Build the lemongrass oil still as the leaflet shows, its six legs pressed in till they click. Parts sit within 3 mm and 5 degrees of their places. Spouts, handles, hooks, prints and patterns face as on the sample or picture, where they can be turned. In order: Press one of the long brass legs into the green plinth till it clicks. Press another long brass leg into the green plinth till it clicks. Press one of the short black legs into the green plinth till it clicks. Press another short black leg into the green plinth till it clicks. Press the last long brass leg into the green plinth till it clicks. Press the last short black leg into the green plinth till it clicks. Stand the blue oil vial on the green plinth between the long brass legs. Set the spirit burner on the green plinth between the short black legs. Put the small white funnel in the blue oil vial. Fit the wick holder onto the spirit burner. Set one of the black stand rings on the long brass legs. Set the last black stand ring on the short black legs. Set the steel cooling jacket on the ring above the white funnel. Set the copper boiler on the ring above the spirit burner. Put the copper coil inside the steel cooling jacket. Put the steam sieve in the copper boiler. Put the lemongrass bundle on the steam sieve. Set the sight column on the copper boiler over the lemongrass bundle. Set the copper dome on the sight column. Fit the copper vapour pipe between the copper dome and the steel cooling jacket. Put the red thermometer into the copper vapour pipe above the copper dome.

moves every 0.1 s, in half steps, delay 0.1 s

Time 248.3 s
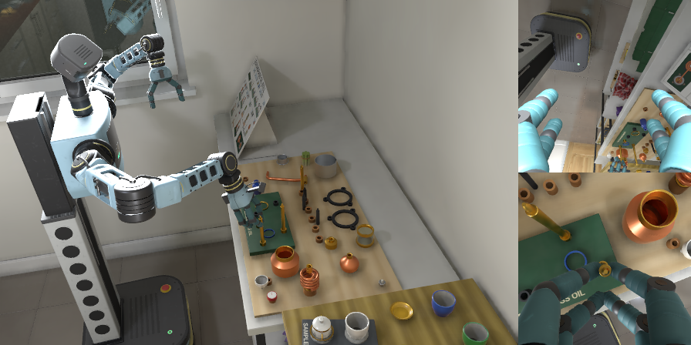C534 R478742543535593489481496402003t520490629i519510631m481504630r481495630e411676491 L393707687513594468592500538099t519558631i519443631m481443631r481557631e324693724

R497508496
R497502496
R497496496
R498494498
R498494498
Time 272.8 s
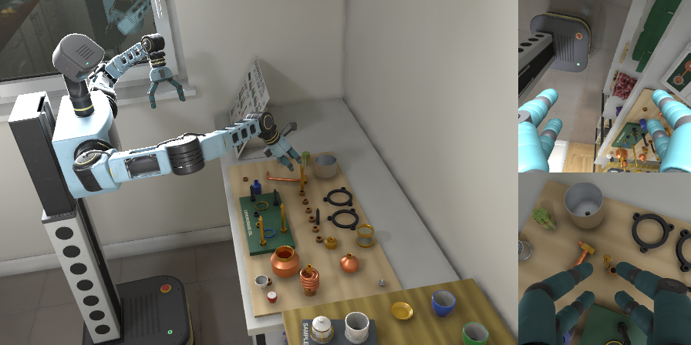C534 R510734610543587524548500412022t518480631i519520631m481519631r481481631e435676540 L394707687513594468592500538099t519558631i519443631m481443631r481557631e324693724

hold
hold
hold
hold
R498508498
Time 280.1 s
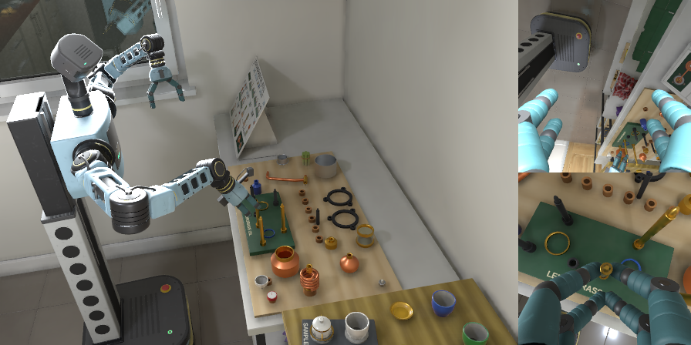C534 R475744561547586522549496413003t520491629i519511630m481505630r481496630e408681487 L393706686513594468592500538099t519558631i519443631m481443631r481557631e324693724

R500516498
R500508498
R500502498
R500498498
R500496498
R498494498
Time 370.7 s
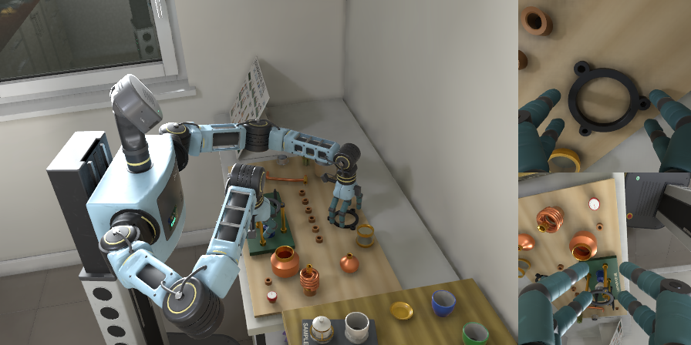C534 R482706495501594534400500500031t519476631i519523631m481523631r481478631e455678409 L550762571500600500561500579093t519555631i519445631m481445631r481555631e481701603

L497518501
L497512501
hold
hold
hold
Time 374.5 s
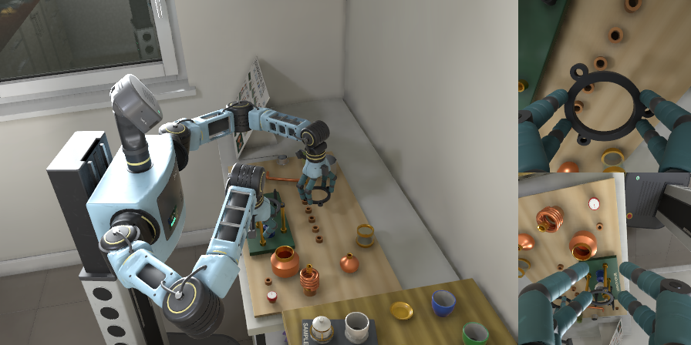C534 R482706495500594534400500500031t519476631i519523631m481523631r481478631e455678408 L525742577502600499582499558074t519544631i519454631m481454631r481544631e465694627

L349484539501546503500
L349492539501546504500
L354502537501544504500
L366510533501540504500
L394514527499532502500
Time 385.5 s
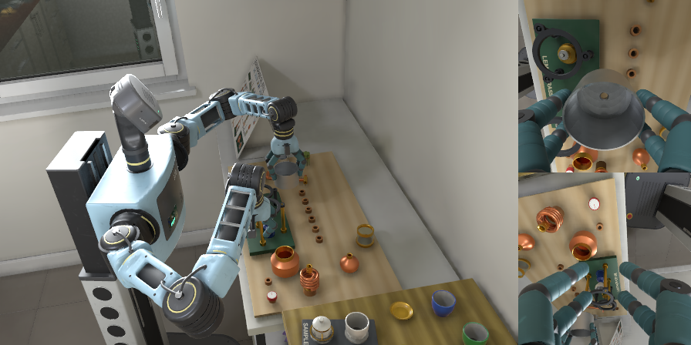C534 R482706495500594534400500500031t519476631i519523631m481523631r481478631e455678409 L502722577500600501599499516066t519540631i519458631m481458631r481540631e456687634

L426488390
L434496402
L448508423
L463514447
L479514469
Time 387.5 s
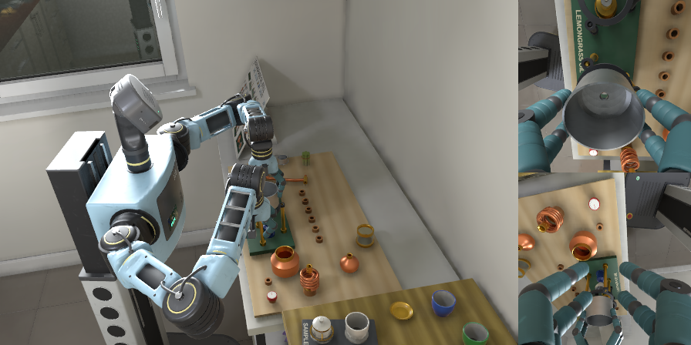C534 R482706495501594534400500500031t519476631i519523631m481523631r481478631e455678409 L487722553499600500599501516066t519540631i519458631m481458631r481540631e468688624

L497512501498500499500
L498514499
L498514499
hold
hold
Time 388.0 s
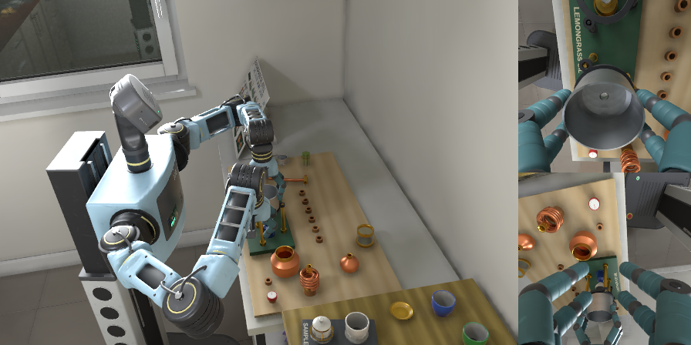C534 R482706495501594534400500500031t519476631i519523631m481523631r481478631e455678409 L487725554499600499599501516066t519540631i519458631m481458631r481540631e467689625

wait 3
L497500501t499491500i501516499m501516499r501485499
Lt500497500i500505500m500505500r500495500
Lt500501500i500499500m500499500r500501500
Lt500503500i500497500m500497500r500503500
Lt500505500i500495500m500495500r500505500
L498500499t500510500i500491500m500490500r500510500
Lt500507500i500494500m500493500r500508500
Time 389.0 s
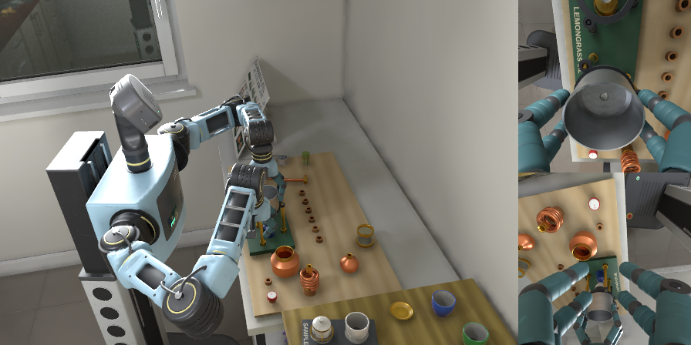C534 R482706495501594534400500500031t519476631i519523631m481523631r481478631e455678409 L487726554500600499599501516073t519544631i519455631m481455631r481543631e467689625

Li500497500m500497500r500505500
hold
hold
L498496499
L498486499
L498470499
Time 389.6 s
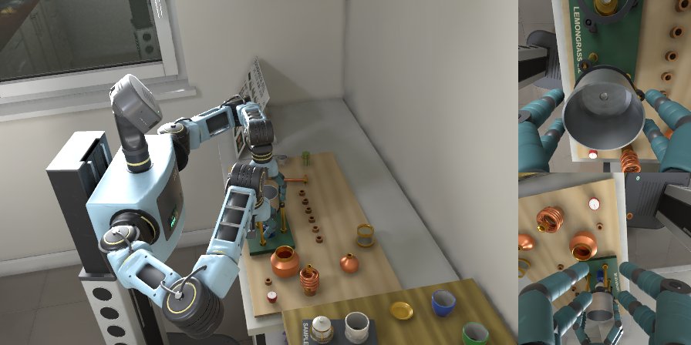C534 R482706495501594534400500500031t519476631i519523631m481523631r481478631e455678409 L487725554499600499599501516085t519550631i519450631m481449631r481551631e467689625

L499448496498502499500e509474492
Re500498500 L502434488498506499500e513458487
L509436467496510499500e527458471
L517452444494514500500e535460459
L526482418492518499500e545468441
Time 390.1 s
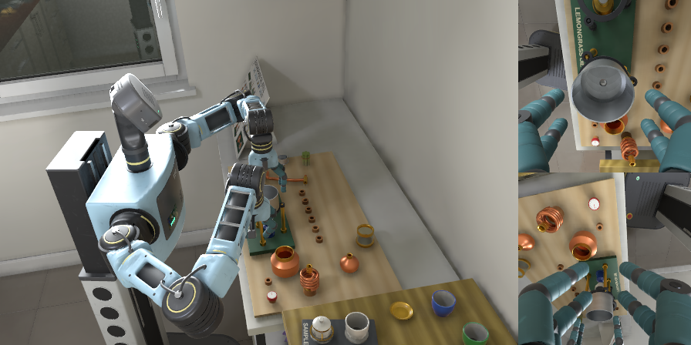C534 R482706495501594534400500500031t519476631i519523631m481523631r481478631e455678408 L488715551500600497599501513085t519550631i519450631m481449631r481551631e469684623

L533514397490520499500e552484429
L536544390488524498500
L536568390488524498500
L532588399486526497500
L528602410486526497500
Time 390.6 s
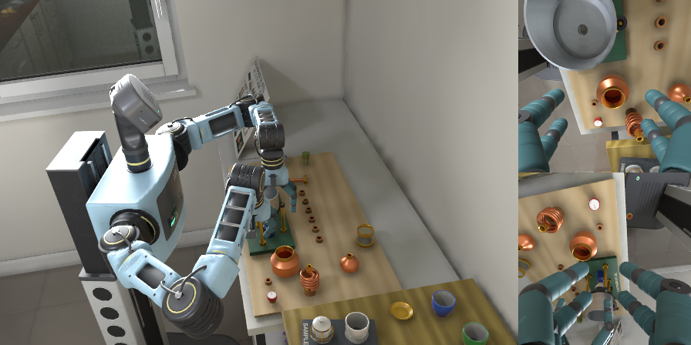C534 R482706495501594534400500500031t519476631i519523631m481523631r481478631e455678409 L495721531499600491600501498085t519550631i519450631m481449631r481551631e479682610

L521610431486524497500
L515610450487522500500
L508592469490516499500
L503570484
L500542494496506499500
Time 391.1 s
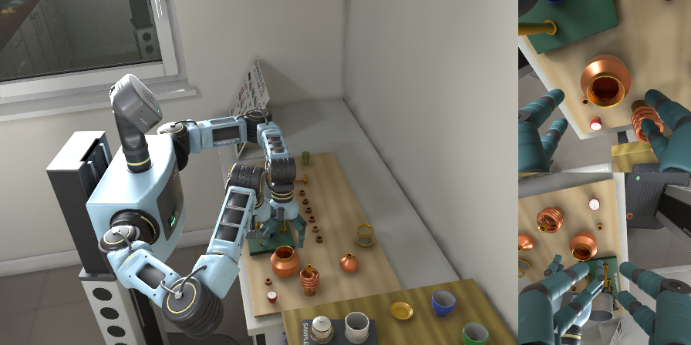C534 R482706495501594534400500500031t519476631i519523631m481523631r481478631e455678409 L499741519497599484599501483085t519550631i519450631m481449631r481551631e483692601

hold
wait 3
L497500501
hold
hold
L497504501t499488500i500511500m500511500r500489500
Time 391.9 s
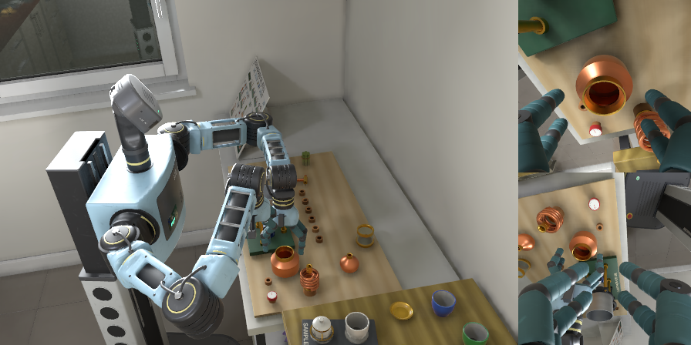C534 R482706495501594534400500500031t519476631i519523631m481523631r481478631e455678408 L499745518497599483598500481085t519550631i519450631m481449631r481551631e483694601

L497510501
L497514501498500499500t500490500i500511500m500510500r500490500
L497518501t500496500i500504500m500504500r500496500
L498522499i500503500m500504500r500496500
L500524500t500496499i500506499m500505499r500495499
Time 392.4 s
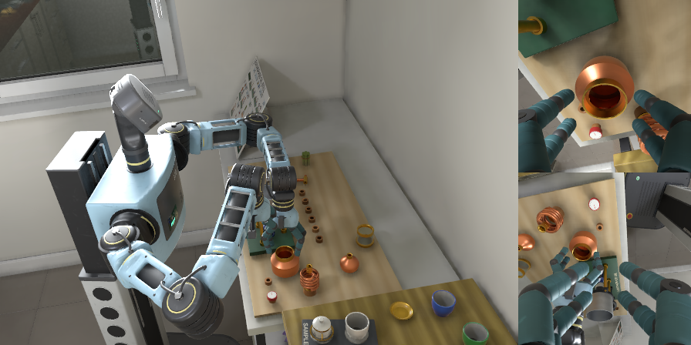C534 R482706495501594534400500500031t519476631i519523631m481523631r481478631e455678408 L499747518497598483598500481062t519538631i519461631m481460632r481540632e482695602

L500524500t500499500i500502500m500502500r500498500
L497520501m500501500
L497512501
Lt500501500
hold
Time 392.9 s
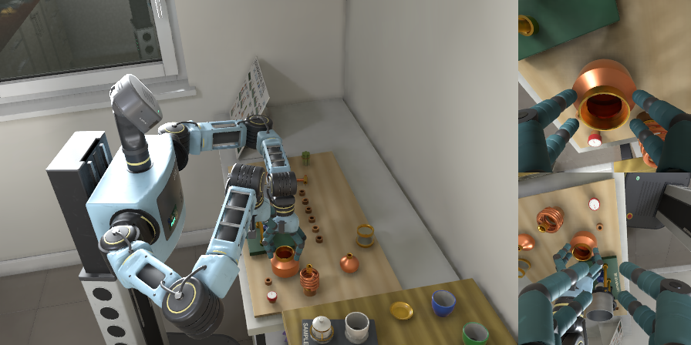C534 R482706495501594534400500500031t519476631i519523631m481523631r481478631e455678408 L499751518497598483598500481058t519537631i519463631m481463631r481537631e482697602

hold
Lt500494500i500506500m500506500r500494500
Lt500488500i500512500m500512500r500488500
Lt500488500i500512500m500512500r500488500
Lt500498500i500504499m500504499r500496499
Lt500494498i500511497m500510497r500491497
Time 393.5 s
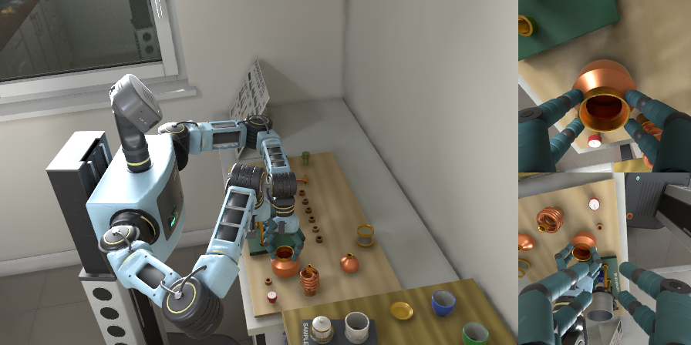C534 R482706495501594534400500500031t519476631i519523631m481523631r481478631e455678408 L499751518497598482598500481042t519529631i519470632m481471632r481529632e482697602

Lt500488496i500520494m500519494r500482494
L498496499t500484496i500523493m500523493r500478493
L497484501i500523493
L499470502t500486496m500521494
L502450507501500498500
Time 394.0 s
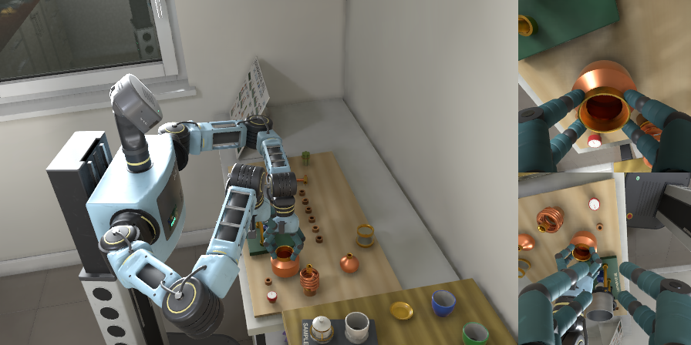C534 R482706495500594534400500500031t519476631i519523631m481523631r481478631e455678408 L499751518497598482598500481039t519527630i519472631m481473631r481527630e482697602

L506434515503500497500
L516422533506502494500
L526416553510506489500
L534414573513510486500
L536410586516514484500
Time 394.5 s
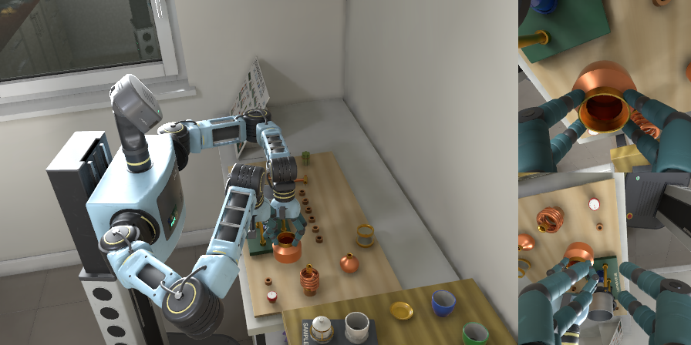C534 R482706494501594534400500500031t519476631i519523631m481523631r481478631e455678408 L502739522500599485598497480038t519527630i519472631m481473631r481527630e482692604

L537410597518518485500
L534410605517520487500
L531416612516522491500
L526422617513524494500
L519432625511526498500
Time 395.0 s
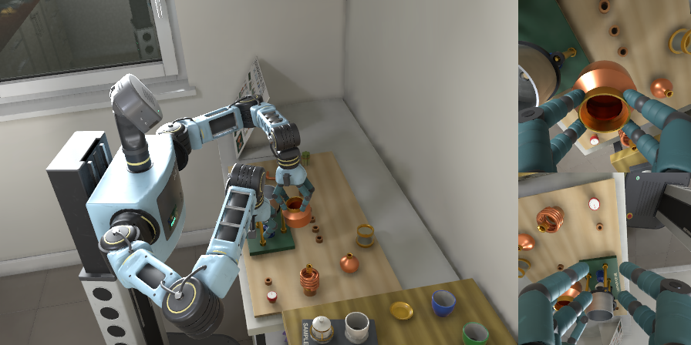C534 R482706495500594534400500500031t519476631i519523631m481523631r481478631e455678408 L509721541508600495594490468038t519527630i519472631m481473631r481527630e477683614

L510442630511530499500e445482563
L498456635508532503500e434490568
L484470638506534506500e426496570
L467490634503536510500
L450510629502540513500
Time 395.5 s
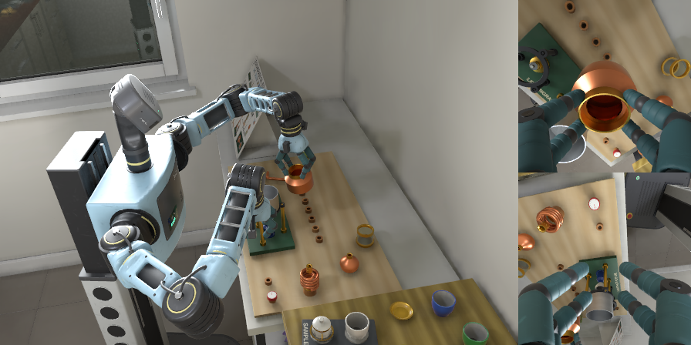C534 R482706495500594534400500500031t519476631i519523631m481523631r481478631e455678408 L512711567508600499586493449038t519527630i519472631m481473631r481527630e465680627

L432532612499542515500
L417548594496544518500
L408560566494544519500
L404564541491544520500
L408564517489540520500
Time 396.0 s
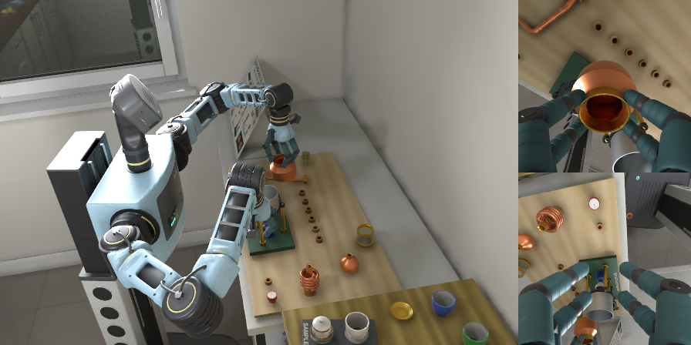C534 R482706495500594534400500500031t519476631i519523631m481523631r481478631e455678409 L499717589497600496569499427038t519527630i519472631m481473631r481527630e445684640

L415558501488536517500
L429546491491526514500
L447534488493518508500
L465520490
hold
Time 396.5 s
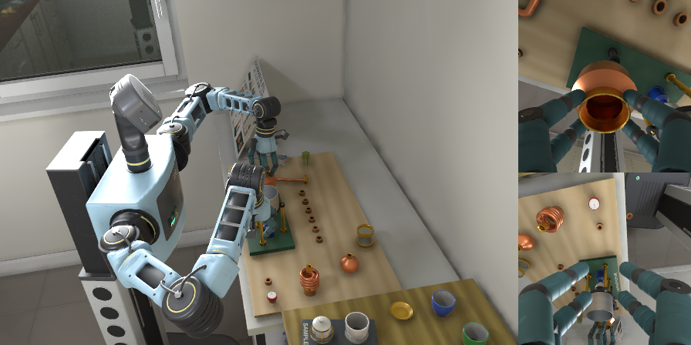C534 R482706495500594534400500500031t519476631i519523631m481523631r481478631e455678409 L483728590486599491550500414038t519527630i519472631m481473631r481527630e433685643

hold
Lt499487497i501523493m501521494r501480494
Li501523493m501521494r501480494
Li501523493m501521494r501480494
Li501523493m501521494r501480494
L497502497503500499500i501522493m501521494r501480494
L497506497503500497500i501522493m501521494r501480494
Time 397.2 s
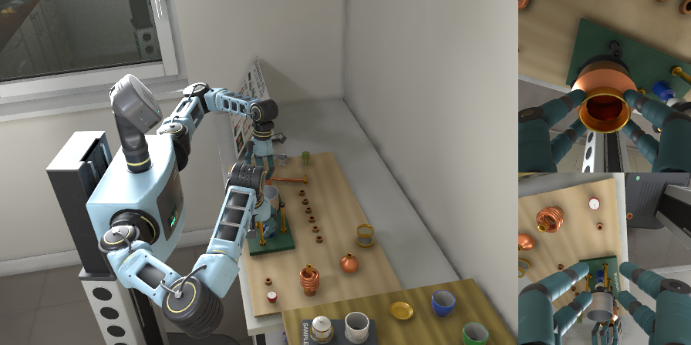C534 R482706495501594534400500500031t519476631i519523631m481523631r481478631e455678409 L481730589485598491549499413038t519527630i519472631m481473631r481527630e432685644

L497510497503500497500i501522493m501521494r501480494
L497510497i501522493m501521494r501480494
L498512499i501522493m502521494r502480494
L498512499i502522493m502521494r502480494
Li502523492m502521493r502480494
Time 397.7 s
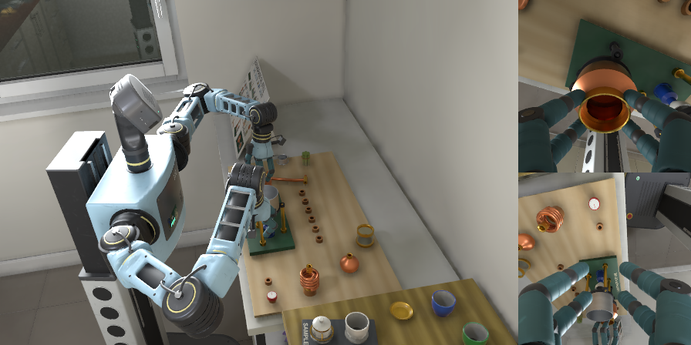C534 R482706495501594534400500500031t519476631i519523631m481523631r481478631e455678409 L481732589486599492549500413038t519527630i519472631m481473631r481527630e432685644

Li502523492m502521493r502480494
Li502522493m502521494r502480494
Li502522493m502521494r502480494
Li502522493m502521494r502480494
Li502522493m502521494r502480494
R500500500t500501500i500499500 L499500497t499490498i501517495m501516496r501485496
R510502501498496499500 Lt500497499i500506499m500505499r500495499
R525506502496492501500 Lt500501500i500499500m500499500r500501500
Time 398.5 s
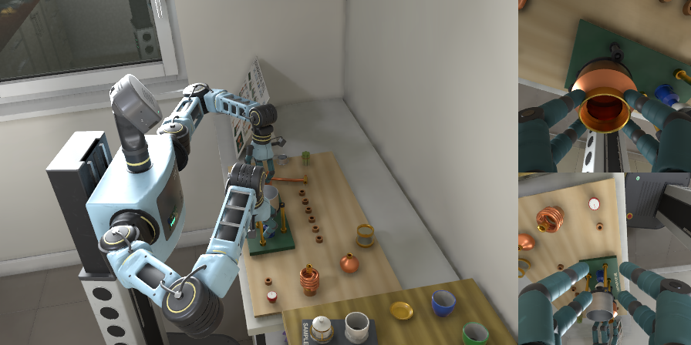C534 R482706495501594534400500500030t519476631i519523631m481523631r481478631e455678409 L481733589486599492549500413038t519527630i519472631m481473631r481527631e431685644

R542518506492484499500 L498500499t500503500i500497500m500497500r500503500
R556530509485476499500 Lt500505500i500495500m500495500r500505500
R566546510482466498500 Lt500517500i500483500m500483500r500517500
R570556511479460495500 L498498499t500528500i500473500m500471500r500528500
R570566511477458494500 L497486501500496500500m500476500r500524500
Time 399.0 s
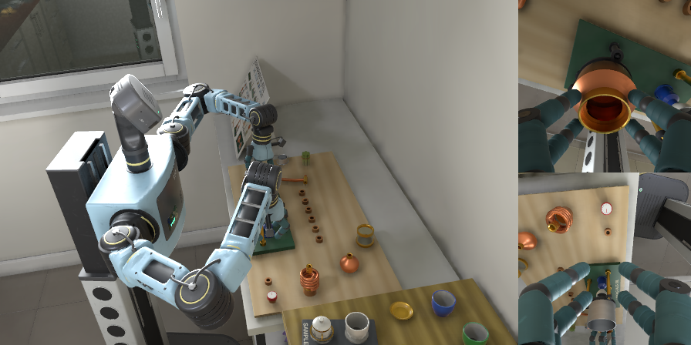C534 R491710496497596528401500488029t519477631i519522631m481523631r481478631e461679415 L481733589486599492549500413054t519535631i519465631m481466631r481534631e431685644

R568572511477458492500 L496474507500492500500t499513500
R564576509476456490500 L494460517499482502500
R561580508477456488500 L492452529499474504500
R554578508479458488500 L489452545496464505500
R546572507481462487500 L489454557496458505500
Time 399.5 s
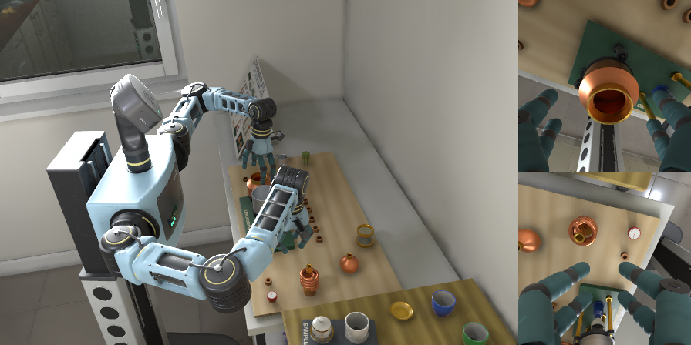C534 R505724498495599511408499460029t519477631i519522631m481523631r481478631e470682427 L481728591486599491556500417100t518559631i519443631m481442631r481558631e429685644

R534560505487470489500 L486460565496454507500
R525548502490480492500 L486466571496454507500
R515530501494488494500 L485472575494452504500
R507516498 L485474575494452504500e445506500
R501506498 L484478577494452504500
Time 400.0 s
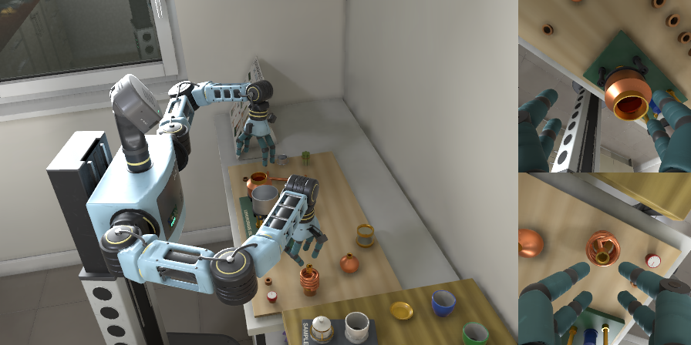C534 R512736499499600500418499443029t519477631i519522631m481523631r481478631e473685434 L479720604486598483578500438100t518559631i519442631m481442631r481558631e418684645

L482482578494452504500
L484484579494452504500
L484486579495454502500
L484488579495454502500
L484490579495452502500e459482490
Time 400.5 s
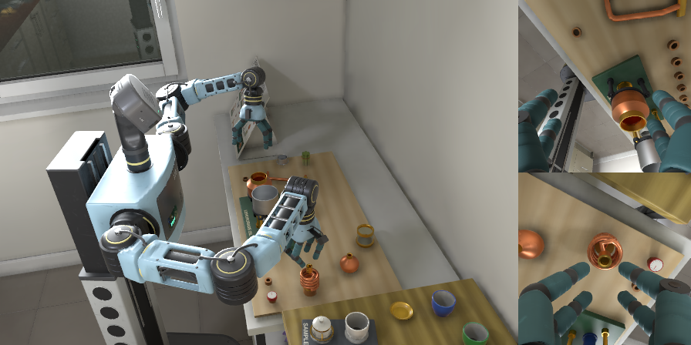C534 R513737499500600500419500442029t519477631i519522631m481523631r481478631e473685434 L476717620491596474594500467100t518559631i519442631m481442631r481558631e408684644

L483492581493452502500e461472489
L484494579494452500500e461474489
L483496575494456500500e472480490
L485498569496460501500e477488492
L486500559498470499500e487496495
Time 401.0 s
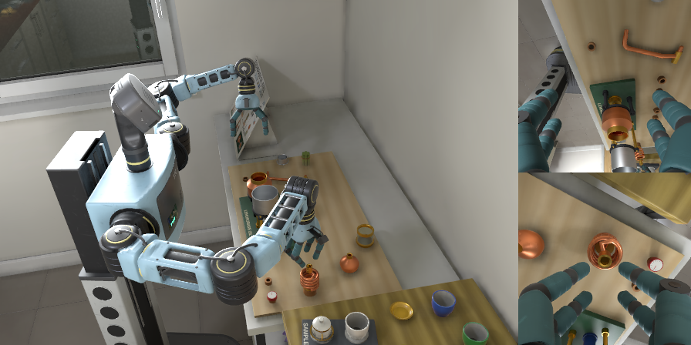C534 R513737499500600500419500442029t519477631i519522631m481523631r481478631e473685434 L473715636499595468600500499100t518559631i519442631m481442631r481558631e400681642

L490500547498478499500
L492500529
hold
hold
hold
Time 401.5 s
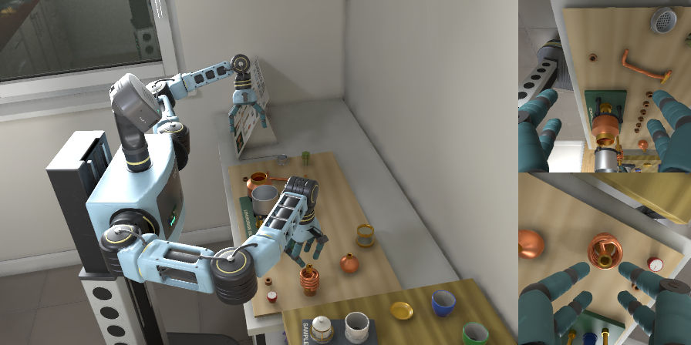C534 R513737499500600500419500442029t519477631i519522631m481523631r481478631e473685434 L472716645504594466599500514100t518559631i519442631m481442631r481558631e398680641

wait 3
L497498497
hold
hold
R497510497
R497520497502500501500
R497528497
R499530497
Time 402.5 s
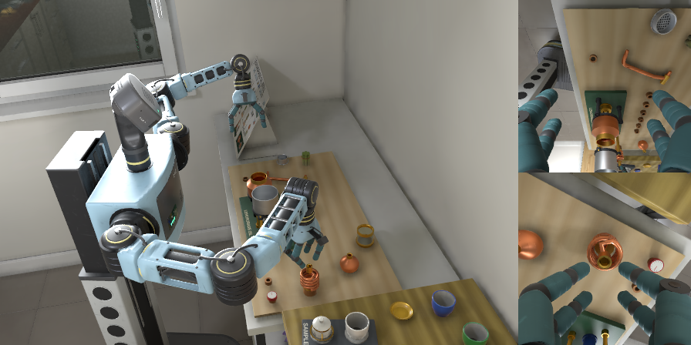C534 R513738499500600500419500442029t519477631i519522631m481523631r481478631e473686433 L472716645504594466599500514100t518559631i519442631m481442631r481558631e398680641

R499526497
R498520499
R498512499500500500500
hold
hold
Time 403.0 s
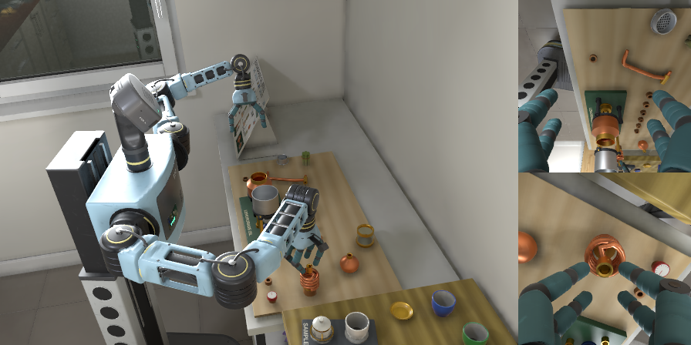C534 R513743499500600500419500442029t519477631i519522631m481523631r481478631e473688433 L472716645504594466599500514100t518559631i519442631m481442631r481558631e398680641

hold
Rt500506500i500495500m500495500r500505500
hold
Rt500506500i500495500m500495500r500505500
Rt500506500i500495500m500495500r500505500
Rt500506500i500495500m500495500r500505500
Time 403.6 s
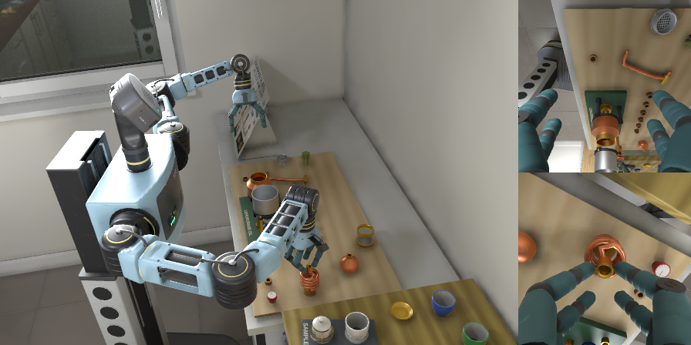C534 R513743499500600500419500442019t519483631i519518631m481518631r481482631e473688433 L472716645504594466599500514100t518559631i519442631m481442631r481558631e398680641

Rt500506500i500495500m500495500r500505500
R497500497t500500499i500499499m500495500r500505500
Rm500495500r500505500
Ri500499499m500495500r500505500
Rm500495500r500505500
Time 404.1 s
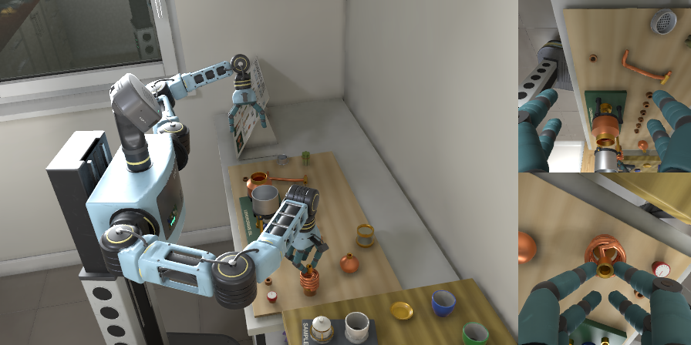C534 R513743499500600500419500442014t519485631i519516631m481511631r481489631e473688433 L472716645504594466599500514100t518559631i519442631m481442631r481558631e398680641

Rm500495500r500505500
Rt500505498i500492497m500493497r500507497
Rt500517492i500474487m500476485r500524485
Rt500527484i500461473m500464470r500537470
R498496499t500529482i500458468m500461465r500539465
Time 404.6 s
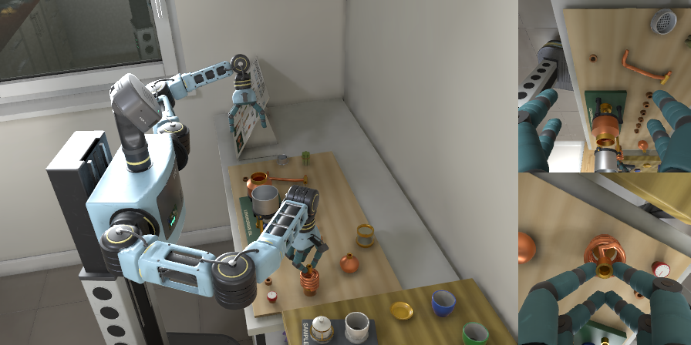C534 R513743499500600500419500442011t519486630i519514630m481506630r481495630e473688433 L472716645504594466599500514100t518559631i519442631m481442631r481558631e398680641

R498482499
R498464499m500462466
R496434499
R494404498501500496500t500527484
R486378504505500491500
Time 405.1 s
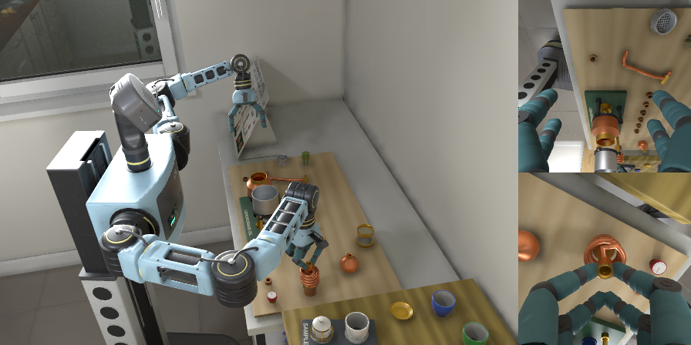C534 R513739499500600500419500442009t519488629i519514630m481505630r481496630e473686433 L472716645504594466599500514100t518559631i519442631m481442631r481558631e398680641

R477364511507502486500
R466362524510502484500
R459366541510502484500
R449378563508502488500
R443392582505500491500
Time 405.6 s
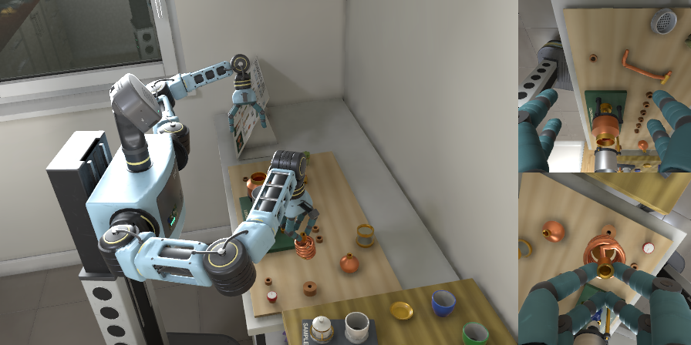C534 R509714502508600505418510443009t519488629i519514630m481505630r481496630e471676432 L472716645504594466599500514100t518559631i519442631m481442631r481558631e398680641

R437410597504500495500
R433428608
R432446618500498500500
R432462625499498504500
R434476632497498509500e493464631
